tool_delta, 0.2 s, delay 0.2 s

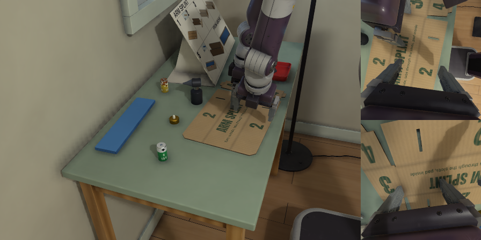R 162 604 961, -8 100 4, -43 0 -90, 93. L 183 571 830, 5 92 39, 90 13 -42, 94. Base. Camera 620, -4 58 81, 100 6 0

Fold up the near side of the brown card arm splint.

R504499512502501498501 L489518521497501499500 B500500500
